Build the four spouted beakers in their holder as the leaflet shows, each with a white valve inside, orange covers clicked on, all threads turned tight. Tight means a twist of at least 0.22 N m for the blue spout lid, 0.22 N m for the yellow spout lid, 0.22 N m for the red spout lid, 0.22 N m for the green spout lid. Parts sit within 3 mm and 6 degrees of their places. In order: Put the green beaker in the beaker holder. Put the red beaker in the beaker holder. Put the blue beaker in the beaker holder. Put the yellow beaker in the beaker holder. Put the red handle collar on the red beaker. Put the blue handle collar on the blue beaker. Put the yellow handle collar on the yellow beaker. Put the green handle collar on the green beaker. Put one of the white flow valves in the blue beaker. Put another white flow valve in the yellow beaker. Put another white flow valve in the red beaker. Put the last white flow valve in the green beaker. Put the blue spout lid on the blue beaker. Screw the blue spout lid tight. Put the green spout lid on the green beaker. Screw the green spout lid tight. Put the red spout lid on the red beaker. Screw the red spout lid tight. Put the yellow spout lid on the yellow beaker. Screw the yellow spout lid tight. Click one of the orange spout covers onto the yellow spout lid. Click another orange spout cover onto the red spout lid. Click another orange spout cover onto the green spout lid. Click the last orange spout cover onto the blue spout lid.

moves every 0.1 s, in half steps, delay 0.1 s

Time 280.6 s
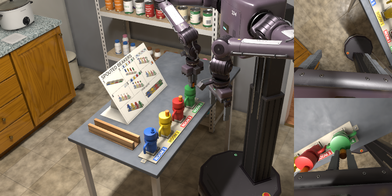C535 R540761638500600500583500555018e507660696 L555725534500600500470500596110e620643501

R502522502
R499528504
R499526504
hold
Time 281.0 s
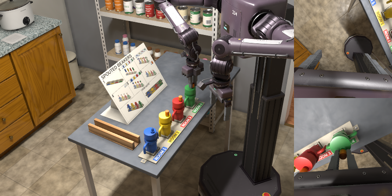C535 R540762638500600499583501555018e507661696 L556725534500600500470500596110e619643501

R501512504
R501502504500500500500
R501492504
R502484502
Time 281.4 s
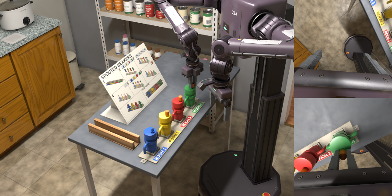C535 R540762638500600500583500555018e507661696 L555725534500600500470500596110e619643501

R504484502
hold
R502498502
hold
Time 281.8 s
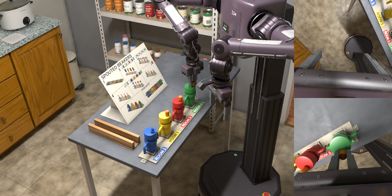C535 R540760638500600500583500555018e507660696 L556725534500600500470500596110e620643501

hold
hold
R501498504
R501498506
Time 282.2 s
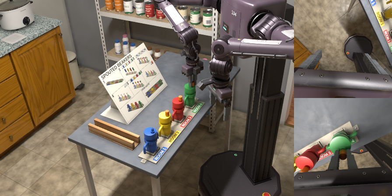C535 R540760638500600500583500555018e507660696 L555725534500600500470500596110e620643501

hold
hold
hold
R502508502
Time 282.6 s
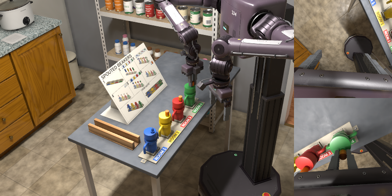C535 R540760638500600500583500555018e507660697 L556725534500600500470500596110e620643501

R502514502500500500514
R501510504
R501504504
hold
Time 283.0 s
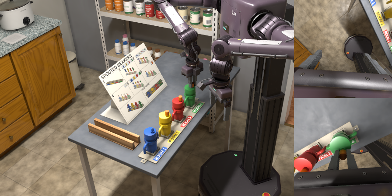C535 R540762638500600499583500555024e507661697 L555725534500600500470500596110e620643501

hold
hold
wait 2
R502478502
R499456506500500500510
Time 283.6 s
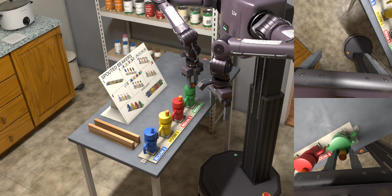C535 R540762638500600500583500555032e507661696 L555725534500600500470500596110e620643501

R487442525500506500500e510456535
R472442547500512500500
R455470573500520500500
R444502594500528500500
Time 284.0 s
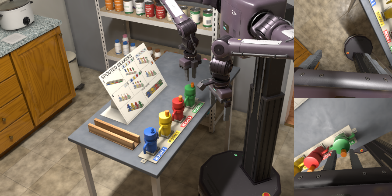C535 R535750645500600500587500550042e512652712 L556725533500600500470500596110e619642501

R437518601500534500500
R437524599500538500500
R443526600500540500500
R453528603502542502500
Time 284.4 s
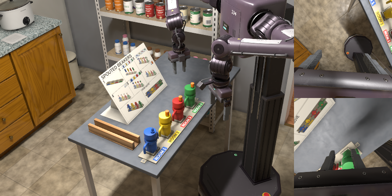C535 R521754667501600499597500525042e529656736 L555725534500600500470500596110e619643501

R466528607502544502500
R482528609500546500500
R502530611500546500500
R520530611502546500500
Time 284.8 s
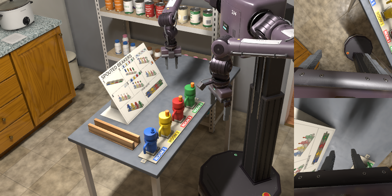C535 R515760687500600499600500495042e544659748 L555725534500600500470500596110e620643501

R537528605502548502500
R552528599500548502500
R565526591500546500500e619508519
R574524586500546500500e618506505
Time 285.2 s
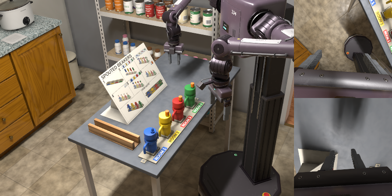C535 R524767713500600499590500456042e576662757 L555725534500600500470500596110e619643501

R578524582500546500500e617500497
R578524582502546500500e606492489
R580524583502544500500e597486484
R580522583500542500500e587484479
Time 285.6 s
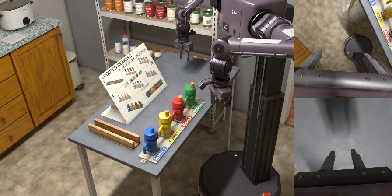C535 R540773732500600500569500428042e600661755 L555725534500600500470500596110e619642501

R580522583500540500500e571482477
R580524583500538500500e538458485
R579526580500532500500e511456493
R571526574500528500500e504468497
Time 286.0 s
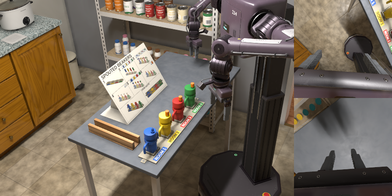C535 R558778750500600500545500411042e610654751 L556725534500600500470500596110e619643501

R554528555502522500500e494484501
R534526535502514500500e492498503
R516516514e498506502
hold
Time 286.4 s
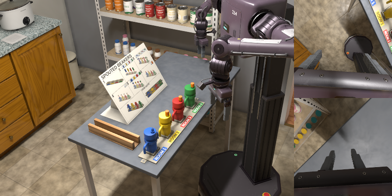C535 R568784761500600500532500405042e609652751 L555725534500600500470500596110e619642501

hold
hold
hold
R502498500
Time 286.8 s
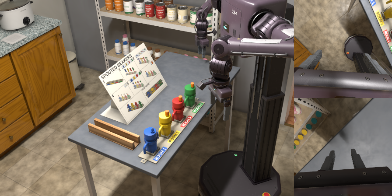C535 R568784761500600500532500405042e609652751 L555725534500600500470500596110e619642501

hold
R502498498
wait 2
B500501500
B501507497
B503518492
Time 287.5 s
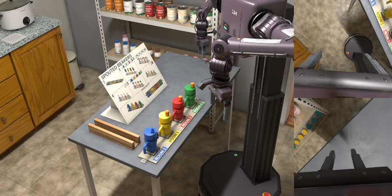C535 R569785760500600500532500405042e609652750 L555725534500600500471500596110e619642500

B505530486
B507541482
B509550478
B510555476
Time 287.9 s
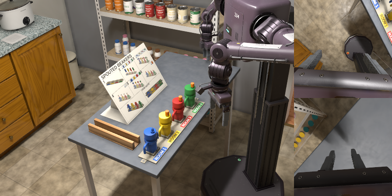C535 R576784748500600500528500404042e615652739 L553725522500600500475500597110e616643489

B510556474
B509555475
B509551476
R501502504 B508544480
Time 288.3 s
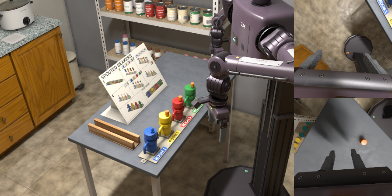C535 R588784725500600501520501402042e626652714 L547725501500600500482500598110e607642465

B506536484
B504525489
B502512494
hold
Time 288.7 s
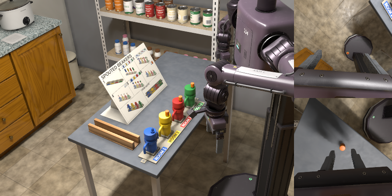C535 R594784711500600501515501401042e632652696 L543726489500600501487499599110e600642448

hold
hold
hold
hold
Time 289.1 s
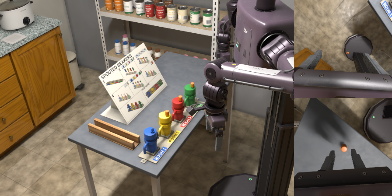C535 R594785713500600500516500401042e632652696 L543725492500600500487500599110e600642448

hold
hold
hold
hold
